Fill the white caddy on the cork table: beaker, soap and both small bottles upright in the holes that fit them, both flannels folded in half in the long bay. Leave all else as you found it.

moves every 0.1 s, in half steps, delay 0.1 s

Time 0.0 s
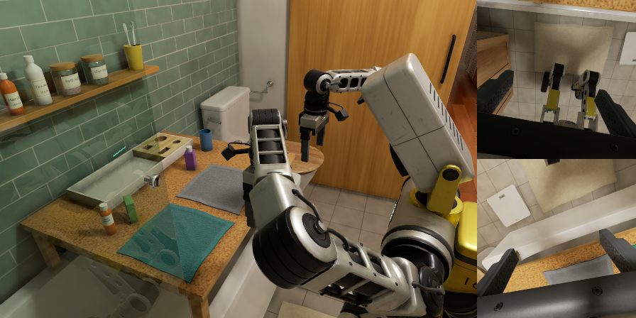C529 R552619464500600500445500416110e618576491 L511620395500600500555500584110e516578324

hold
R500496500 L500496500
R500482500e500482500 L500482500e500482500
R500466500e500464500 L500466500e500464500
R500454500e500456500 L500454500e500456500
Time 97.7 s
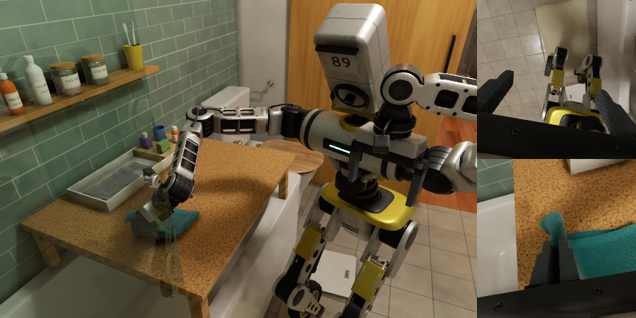C529 R422651431434568532544500590008e465598484 L568598381500600500432500574110e633557352

R502422580
R500426583
R499430585
R495434588
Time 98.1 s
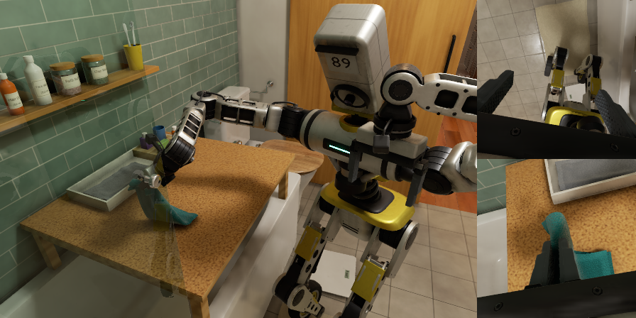C529 R422632450435568532544500590008e467591502 L568598381500600500432500574110e633557352

R493438591
R492442593
R491444594
R490446596
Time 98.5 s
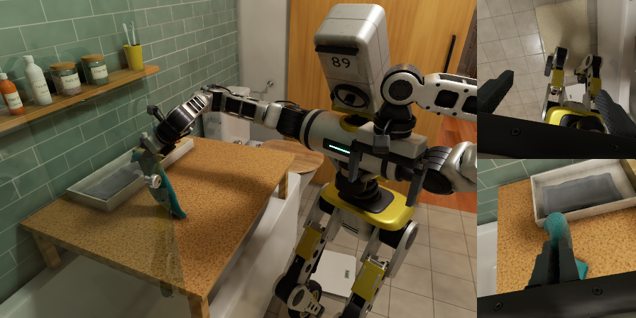C529 R421618470435569532544500590008e473591520 L568598381500600500432500574110e633557352

R486450599
R485452598
R482454598501500498500
R477456598
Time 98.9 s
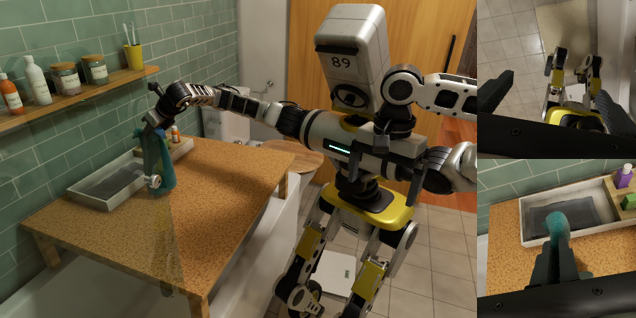C529 R418607492435569532544500590008e480596534 L568598381500600500432500574110e633557352

R472460599
R466466598
R457476598
R447484594
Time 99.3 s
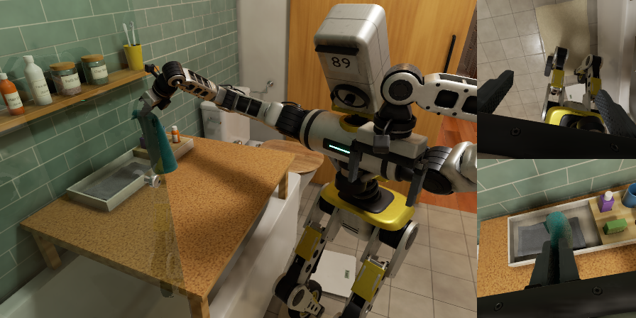C529 R411599513436569532544500590008e486600541 L568598381500600500432500574110e633557352

R439494589
R434502582
R441506570
R450504559
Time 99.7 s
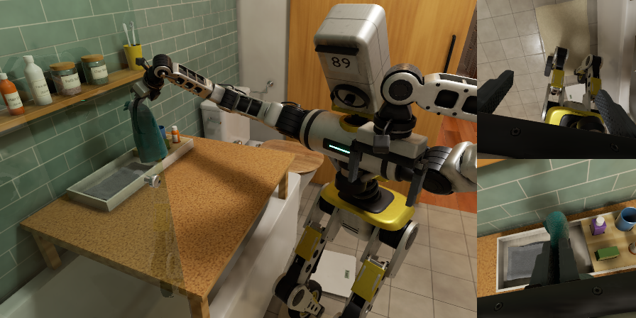C529 R398599533436570532544499590008e487601542 L568598381500600500432500574110e633557352

R457502546
R462504541
R466514538
R471526534
